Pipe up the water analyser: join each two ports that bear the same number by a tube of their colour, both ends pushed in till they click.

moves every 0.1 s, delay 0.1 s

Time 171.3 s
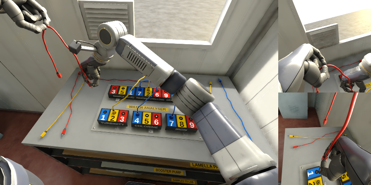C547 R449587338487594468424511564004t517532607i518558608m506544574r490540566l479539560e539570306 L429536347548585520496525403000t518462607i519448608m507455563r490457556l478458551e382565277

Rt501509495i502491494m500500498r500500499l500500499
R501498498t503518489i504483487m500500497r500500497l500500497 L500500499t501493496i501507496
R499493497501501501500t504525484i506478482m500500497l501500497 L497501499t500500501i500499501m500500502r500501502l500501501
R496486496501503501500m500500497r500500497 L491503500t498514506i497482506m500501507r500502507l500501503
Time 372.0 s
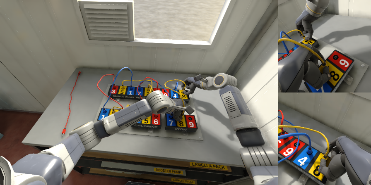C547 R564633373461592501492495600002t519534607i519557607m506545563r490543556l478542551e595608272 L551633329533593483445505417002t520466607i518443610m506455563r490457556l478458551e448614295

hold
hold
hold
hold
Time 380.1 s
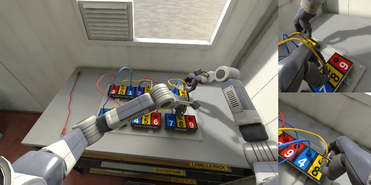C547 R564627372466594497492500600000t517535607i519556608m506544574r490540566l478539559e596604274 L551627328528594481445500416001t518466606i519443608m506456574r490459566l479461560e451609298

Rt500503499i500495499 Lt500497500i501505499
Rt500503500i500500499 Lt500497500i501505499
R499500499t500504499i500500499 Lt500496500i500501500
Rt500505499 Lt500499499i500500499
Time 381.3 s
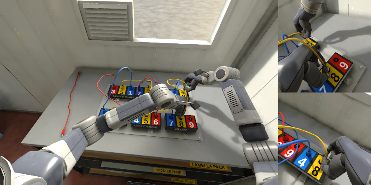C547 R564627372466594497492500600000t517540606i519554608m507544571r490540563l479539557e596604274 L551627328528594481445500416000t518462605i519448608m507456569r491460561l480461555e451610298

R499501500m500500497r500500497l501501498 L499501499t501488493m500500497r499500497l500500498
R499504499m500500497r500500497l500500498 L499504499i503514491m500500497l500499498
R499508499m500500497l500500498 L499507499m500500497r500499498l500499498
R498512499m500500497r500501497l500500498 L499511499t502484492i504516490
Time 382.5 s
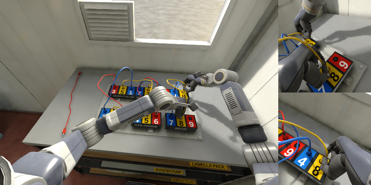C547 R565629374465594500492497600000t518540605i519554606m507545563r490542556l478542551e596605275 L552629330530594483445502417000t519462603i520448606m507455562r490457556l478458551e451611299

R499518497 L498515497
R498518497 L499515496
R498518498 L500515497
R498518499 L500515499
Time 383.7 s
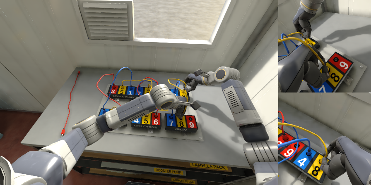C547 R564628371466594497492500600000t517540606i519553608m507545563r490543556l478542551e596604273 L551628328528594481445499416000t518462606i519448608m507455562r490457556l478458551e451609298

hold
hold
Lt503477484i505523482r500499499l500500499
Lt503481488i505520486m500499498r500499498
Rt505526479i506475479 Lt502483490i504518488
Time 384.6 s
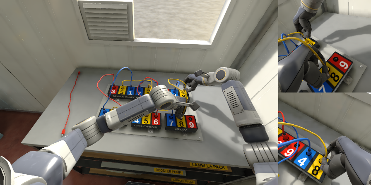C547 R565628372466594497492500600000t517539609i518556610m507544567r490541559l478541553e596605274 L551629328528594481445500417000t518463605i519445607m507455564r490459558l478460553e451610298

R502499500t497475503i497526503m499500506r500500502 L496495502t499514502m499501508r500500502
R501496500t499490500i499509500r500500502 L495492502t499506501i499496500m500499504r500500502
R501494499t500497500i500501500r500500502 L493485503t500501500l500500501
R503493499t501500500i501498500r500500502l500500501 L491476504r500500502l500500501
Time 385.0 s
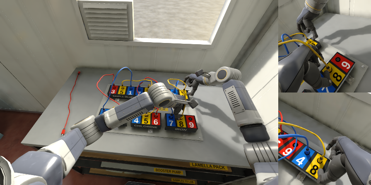C547 R566628372466594497492500600040t514510614i515586616m506543574r490541563l479539559e596604273 L549626329528594481445500416018t517477607i517430607m506457574r490459564l479461559e450609298

R504492499r500500502 L490466505r500500502
R504492499i500499500r500500502 L490457505e500478517
R504490500 L490450505
R504489500 L488448505
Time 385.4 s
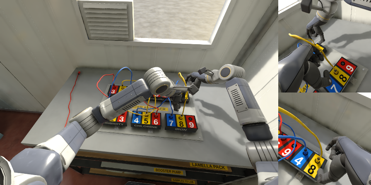C547 R568625372465594497492500600039t515510614i515584616m506543574r490541565l479539560e597603274 L545610332528594481445500416017t517476606i517430608m507456574r490459566l478461559e449603303

R503487499 L484453506500501501500
R503485499 L477462508501502501500
R503483499e505489504 L467475510503504502500
R502482499 L459486512504505503500
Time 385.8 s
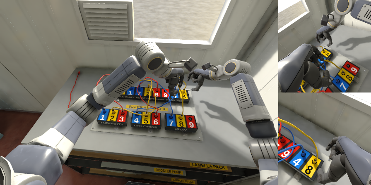C547 R570620372466594497492500600039t515510614i515584616m506543574r490541566l479539560e599600275 L539592335527594482444500417017t517476606i517430608m507456574r490459566l478461559e449593310

R502481500 L452495513504506504500e468500498
R501481500 L448501514505506504500e464504494
R502480499 L446503515505506504500e465506491
R502481499 L446503515505506504500e468506489
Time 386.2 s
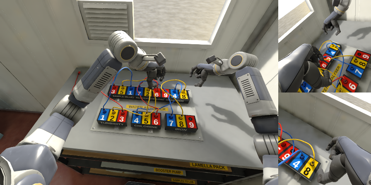C547 R571612372466594497492500600039t515510614i515584616m506543574r490541566l479539560e601596277 L519589341521597486437503422017t517476606i517430608m507456574r490459566l478461559e436592309

R503481499 L447503514505507504500e470505488
R503481499 L447503514505507504500e472503488
R503481499 L447503515505506505500e473502488
R502481500 L447503515505506505500
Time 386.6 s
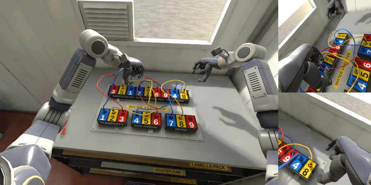C547 R573603372466594497492500600039t515510614i515584616m506543574r490541566l479539560e602591279 L492591349513599493429504430017t517476606i517430608m507456574r490459566l478461559e422595303

R502481500 L447502514505507504500
R503481499 L447503514505507504500
R503481498 L447503515505506505500
R502482498 L447502515505506505500
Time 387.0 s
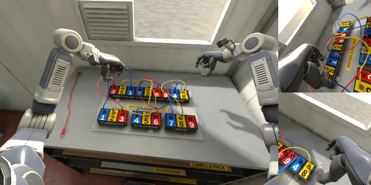C547 R574594372466594497492500600039t515510614i515584616m506543574r490541566l479539560e603587281 L469593356506600499422505438017t517476606i517430608m507456574r490459566l478461559e412596298

R500485496500498500500 L447502514505506505500e481493490
R498488492500497500500 L447503514506507504500e482492490
R496491489500496500500 L447503514506507504500e485492492
R494494486500495500500 L447503514505506505500e487490495
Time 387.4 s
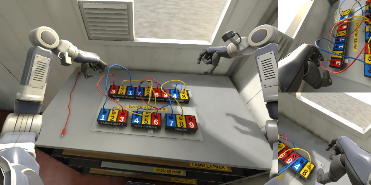C547 R574589370466594496489500599039t515510614i515584616m506543574r490541566l479539560e604583281 L445594363501600507416504446017t517476606i517430608m507456574r490459566l478461559e404594293

R493495484500495500500 L447503514505506505500e488488497
R492497483500494500500 L447503515506506504500e489486498
R491497483500493500500 L447503515506506504500
R491497483500494500500 L448503514505507505500
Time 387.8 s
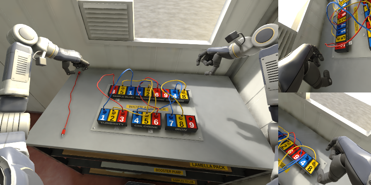C547 R571587363466594493480500598039t515510614i515584616m506543574r490541566l479539560e605585280 L421596370495599515411503454017t517476606i517430608m507456574r490459566l478461559e398589291

R491497483500494500500 L452506512505506505500
R492497483500493500500 L458511511505505504500
R492497483500493500500e503501496 L466520509504504503500
R492497483500494501500 L475528507
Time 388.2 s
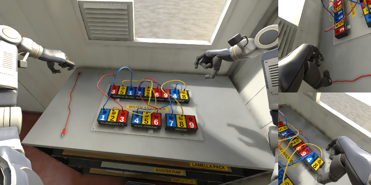C547 R567586356467594490471500596039t515510614i515584616m506543574r490541566l479539560e606586278 L401600376492597522407501462017t517476606i517430608m507456574r490459566l478461559e396582291

R492497483500494500500 L484536504501501501500
R492497483500494500500 L490540502
R492496483499494500500 L492542502
R492496483499493500500 L493542502
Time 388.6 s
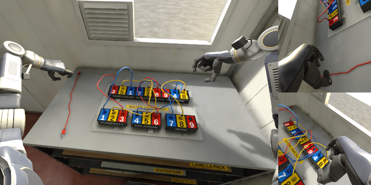C547 R563585349468594487462500593039t515510614i515584616m506543574r490541566l479539560e607588276 L393617379491597524407500464017t517476606i517430608m507456574r490459566l478461559e397585291

R492497485500494500500 L494538501
R494498487500496501500 L494532500
R496498490500497501500 L496522500
R498499493500498500500 L498513500
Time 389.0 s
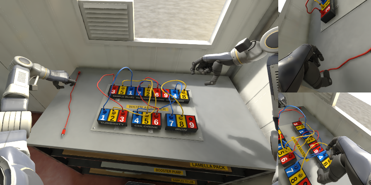C547 R560584343469594485455500589039t515510614i515584616m506543574r490541566l479539560e607589275 L390633380491597524407500464017t517476606i517430608m507456574r490459566l478461559e399588292

R499499496 L500506499
R500499498500499500500
hold
hold
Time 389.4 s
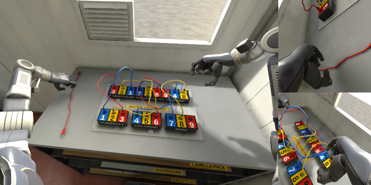C547 R560583342470594484453500588039t515510614i515584616m506543574r490541566l479539560e607589275 L390635380491597524407500464017t517476606i517430608m507456574r490459566l478461559e400589292

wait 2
R501500499 L501498499
R502500499 L502498499
hold
R501500499 L501499498
hold
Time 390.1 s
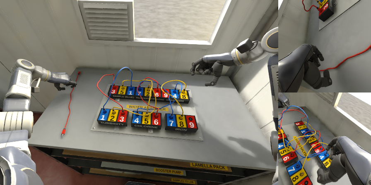C547 R560583342470594484453500588039t515510614i515584616m506543574r490541566l479539560e607589275 L391635380491597524407500464017t517476606i517430608m507456574r490459566l478461559e400589292

hold
L501501497t500495500i500505500e497500497
L502505494e497505494
L503510490i500505500
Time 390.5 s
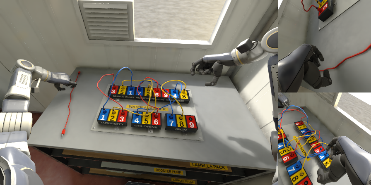C547 R560583342470594484453500588039t515510614i515584616m506543574r490541566l479539560e607589275 L391635379491597524407500464014t517474606i517433608m507456574r490459566l478461559e399589291

L504514488i500502500
L504517487t500499500
L503517488t500502499i500502499
L502515492t500496498i501507497m500500498r500500498l500500499
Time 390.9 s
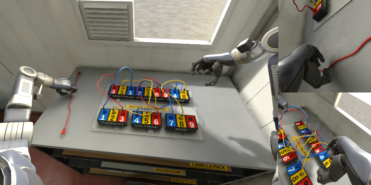C547 R560583342470594484453500588039t515510614i515584616m506543574r490541566l479539560e607589275 L392642374491597524407500464010t517471606i518436608m507456574r490459566l478461559e399596286

L502511495t500498499i500502499m499500500r500501500l501500500
L501507497t501493498i501505498m500500498r500500498l501500498
L500504499t500501501i499496502m500500501r500500501l500500501
L500501499m500500501l500500501
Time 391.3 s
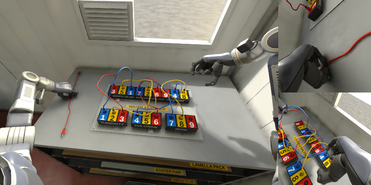C547 R560583342470594484453500588039t515510614i515584616m506543574r490541566l479539560e607589275 L392647373491597524407500464005t517468605i518440606m506457573r490460565l479461559e400599284

Li499495503
Li499496502
Li499496503
Lt500497501i500501502
Lt500496501i500503502
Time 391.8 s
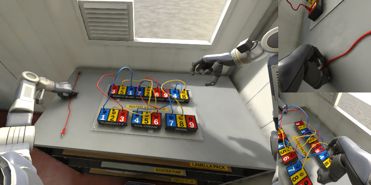C547 R560583342470594484453500588039t515510614i515584616m506543574r490541566l479539560e607589275 L392647373491597524407500464007t517469606i518438607m506457574r490460566l479461560e400599284

Lt500496500i500504501
Lt500497500i500504501
Lt500498500i500505501
Lt500498500i500504501
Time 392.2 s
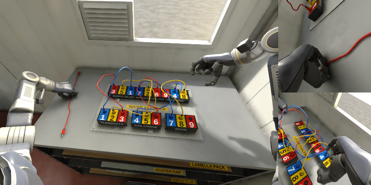C547 R560583342470594484453500588039t515510614i515584616m506543574r490541566l479539560e607589275 L392646373491597524407500464001t517465607i518442607m506457574r490460566l479461560e399599284

Lt500498500i500505501
Lt500497500i500505500
hold
Lt500496500i500504500
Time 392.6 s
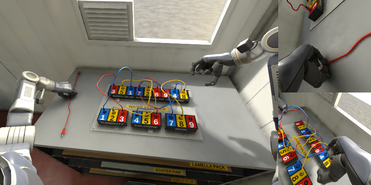C547 R560583342470594484453500588039t515510614i515584616m506543574r490541566l479539560e607589275 L392646373491597524407500464000t517462607i519447608m506457574r490460566l479461560e399599285

Lt500496500i500504500
Lt500495499i501505499
Lt501498498i501503498
Lt501495497i501505497m500500498r500500498l500500498
Lt501492495i501508495m500500497r500500497l501500497
Lm500500497
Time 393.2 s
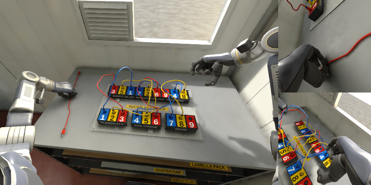C547 R560583342470594484453500588039t515510614i515584616m506543574r490541566l479539560e607589275 L392646373491597524407500464000t517462607i519447608m506457573r490460565l479461559e399599285

Lm500500497r500500497l501499497
Lm500500497r500500497
Lm500500497l500500498
L500501498m500500497r500500497l500500498
L500498498m500500497l500500498
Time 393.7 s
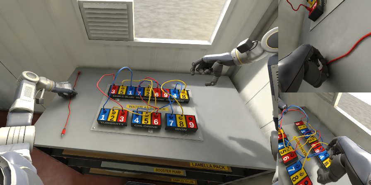C547 R560583342470594484453500588039t515510614i515584616m506543574r490541566l479539560e607589275 L392646373491597524407500464000t517462607i519447608m506456568r490460561l479460555e399599285

L499493499m500500497r500499497l500499498
L500487499500499500500m500500497l500499498
L500480499500498499500t501494497i501505497m500499498
L500474499499497498500t501496498i501504498r499499499l500499499
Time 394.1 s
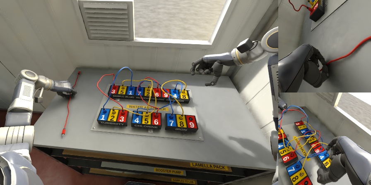C547 R560583342470594484453500588039t515510614i515584616m506543574r490541566l479539560e607589275 L392644373491597524407500463000t517462607i519448608m506456565r490459558l479460553e399599284

L500467499499497497500m500499501r499499500l500500501
L501461499499496496500m500500502r500499501
L500458499499494495500r500500502e492485502
L500455500499493495500m500500502l501500501
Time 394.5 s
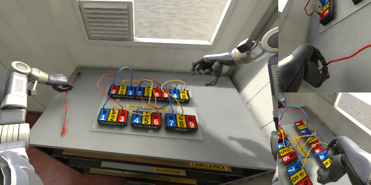C547 R560583342470594484453500588039t515510614i515584616m506543574r490541566l479539560e607589275 L392630373494597522409504458000t517462607i519448608m506455565r490458558l478459553e397595285

L500453499498493495500
R499500499 L501453499498493494500m500500501
R494500499 L503454498498492494500
R486499499 L505455496498492493500
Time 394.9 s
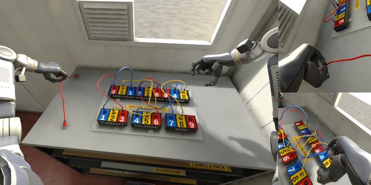C547 R560584342470594484453500588039t515510614i515584616m506543574r490541566l479539560e607589275 L392613373498598519414509450000t518462607i519448608m506455566r490458559l479459553e394588286

R475499500e495498508 L507456493498491492500e494488500
R464499500e492498512 L510458490498489492500e494491498
R455498500e487498516 L514460488497489491500e496495497
R449498500e483497520 L517460486497488490500
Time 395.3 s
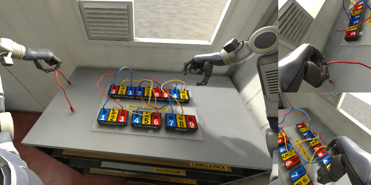C547 R549583342470594484453500588039t515510614i515584616m506543574r490541566l479539560e605589278 L396591370508598517425517437000t517462607i519448608m506456567r490458559l479459553e391583286

R446499500e481496521 L520461484497487490500
R446499500e478494522 L522462483496486489500
R446499501e475493523 L523462483496486489500t500495497
R447499500e474492522 L523463482497486489500t501494497i501505497m500500499r500500499
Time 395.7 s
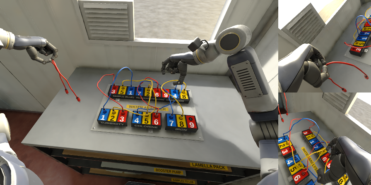C547 R526583343470594484453500588039t515510614i515584616m506543574r490541566l479539560e597586287 L405574364520597515442524422000t517462607i519448608m506456567r490458559l479459553e390583284

R447499500e471491522 L523463482497487489500i501506497m500500498r500499498l500500499
R447498501e470490521 L523462482496487488500t501493496i501506496m500500497l500499498
R447499500e468491519 L523462482496486488500t500494497i500506497r500499498
R447499500e465489518 L523463482496486489500t501493496i501506496m500499498
